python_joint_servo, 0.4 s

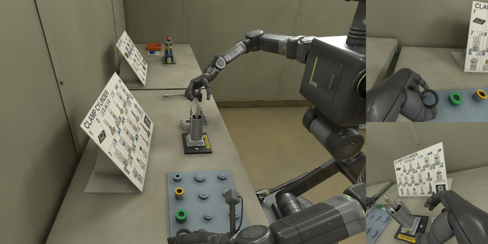R joints 83 68 -97 105 122 -13 25, 510 -180 144, 0 85 -53, 100 0 0, 60, tips 15 9 125, 23 84 126, 6 84 125, -10 40 66, -21 39 59. L joints 68 52 -75 43 135 -44 -15, 634 420 42, 10 -66 -74, -99 -16 1, 27, tips 15 -17 124, 15 -74 126, 7 -43 73, -10 -40 65, -21 -39 58. Torso joints 272. Base. Camera 682 778 614, -9 -85 -53, -100 9 2
right.servo_j([1.446, 1.190, -1.694, 1.841, 2.136, -0.233, 0.445])
right.gripper.move(0.060)
right.move_thumb(0.015, 0.009, 0.125)
right.move_index(0.023, 0.084, 0.126)
right.move_middle(0.006, 0.084, 0.125)
right.move_ring(-0.010, 0.040, 0.066)
right.move_little(-0.021, 0.039, 0.059)
left.servo_j([1.184, 0.915, -1.302, 0.758, 2.351, -0.764, -0.255])
left.gripper.move(0.027)
left.move_thumb(0.015, -0.017, 0.124)
left.move_index(0.015, -0.074, 0.126)
left.move_middle(0.007, -0.043, 0.073)
left.move_ring(-0.010, -0.040, 0.065)
left.move_little(-0.021, -0.039, 0.058)
torso.move(0.272)
base.move(0.000, 0.000, 0.000)

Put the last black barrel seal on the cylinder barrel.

right.move_thumb(0.015, 0.009, 0.124)
right.move_middle(0.007, 0.084, 0.125)
left.servo_j([1.194, 0.923, -1.304, 0.771, 2.342, -0.766, -0.239])
left.gripper.move(0.025)
left.move_thumb(0.015, -0.018, 0.124)
left.move_index(0.015, -0.073, 0.125)
